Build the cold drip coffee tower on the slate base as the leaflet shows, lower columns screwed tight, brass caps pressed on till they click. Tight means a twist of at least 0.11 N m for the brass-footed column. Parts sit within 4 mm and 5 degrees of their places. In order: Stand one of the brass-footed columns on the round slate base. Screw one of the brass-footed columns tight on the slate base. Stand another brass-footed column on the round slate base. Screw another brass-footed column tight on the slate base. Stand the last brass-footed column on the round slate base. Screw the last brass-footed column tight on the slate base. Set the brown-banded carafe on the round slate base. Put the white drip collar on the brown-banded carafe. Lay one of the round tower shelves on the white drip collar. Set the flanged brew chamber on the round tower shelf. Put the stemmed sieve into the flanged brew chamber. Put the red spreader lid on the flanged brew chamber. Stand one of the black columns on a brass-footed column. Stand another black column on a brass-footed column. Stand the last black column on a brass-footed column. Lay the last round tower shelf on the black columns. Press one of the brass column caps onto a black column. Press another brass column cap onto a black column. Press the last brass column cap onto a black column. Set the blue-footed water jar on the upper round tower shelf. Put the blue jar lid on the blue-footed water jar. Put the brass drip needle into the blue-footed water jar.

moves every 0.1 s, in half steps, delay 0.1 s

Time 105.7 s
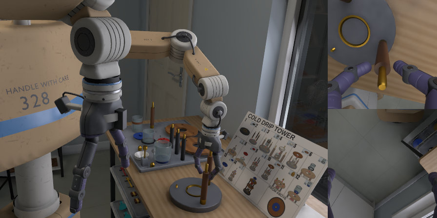C520 R478574361500600500539500592126t500426646i500574647e435499329 L543634476499600500565500424032t500524646i500476646e516533513

L496422507500496500500
L493438522500486500500i500499501
L491466541500476500500
L490484570500462500500
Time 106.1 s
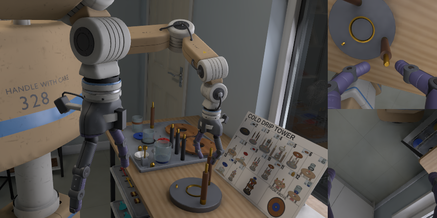C520 R478574361500600500539500592126t500426646i500574647e435499329 L542623479500600500570500429034t500526646i500475647e514527517

L487494593500448500500
R496498501 L484498606500440502500
L482500609502440501500
L483500611502438500500
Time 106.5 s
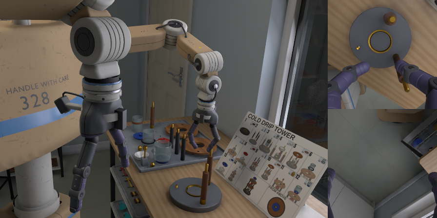C520 R478574361500600500539500592126t500426646i500574647e435499329 L540622499500600499591500459035t500526646i500475647e509528533

L484500606502438500500e456506568
L484500606500438500500
L484500608502438500500
L483500611502438500500
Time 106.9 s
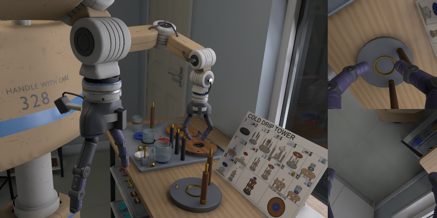C520 R478575361500600500539500592126t500426646i500574647e435499329 L537623521500600499600500502035t500526646i500475647e499530548

L484500608502440500500
L484500608502440501500
L483500605502440500500
L485498594502446500500
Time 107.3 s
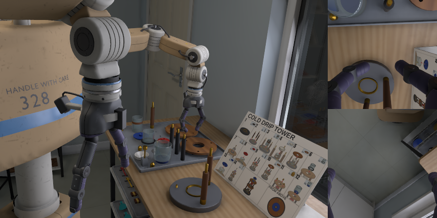C520 R478574361500600500539500592126t500426646i500574647e435499329 L535624544499600500590501545035t500526646i500475647e489534559

L488498573502460500500
L491498541502478500500
L495498514502492500500
L498496499
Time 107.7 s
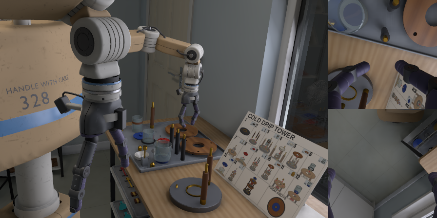C520 R478574361500600500539500592126t500426646i500574647e435499329 L533624557500600500576500565035t500526646i500475647e483536563

L497496497500500500500
hold
hold
hold
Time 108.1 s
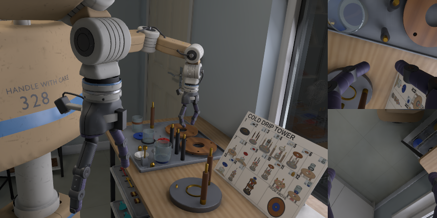C520 R478575361500600500539500592126t500426646i500574647e435499329 L533624557500600500576500565035t500526646i500475647e483536563

B498502500
B493506500
B488512500
B483517500
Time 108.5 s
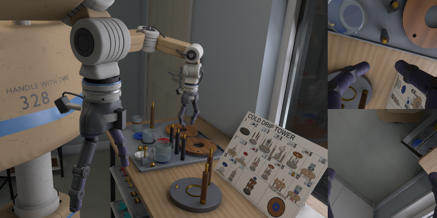C520 R477575362500600500539500592126t500426646i500574647e434499331 L532624559500600500576500565035t500526646i500475647e483536564

B479521500
B474525500
B471528500
B467532500
